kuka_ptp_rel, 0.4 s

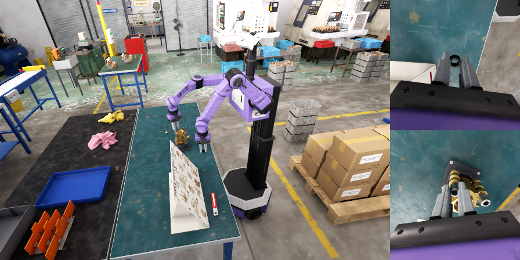R joints 93 9 81 59 -51 -102 -34, 600 -33 159, 0 0 -100, -90 -43 0, 16. L joints 140 4 8 112 -8 -34 105, 460 211 102, 0 0 -100, -98 21 0, 21. Torso joints 819. Base. Camera 734 1254 982, -18 -81 -55, -97 25 -6

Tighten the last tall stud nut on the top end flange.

R: PTP_REL {A1 4.15, A2 -1.07, A3 -7.68, A4 0.14, A5 5.24, A6 5.10, A7 44.46}
R: GRIP(0.2)
L: PTP_REL {A1 -0.15, A2 0.01, A3 -0.03, A4 -0.04, A5 -0.06, A6 0.13, A7 -0.05}
L: GRIP(10.9)
SET_torso({t1 0.9})
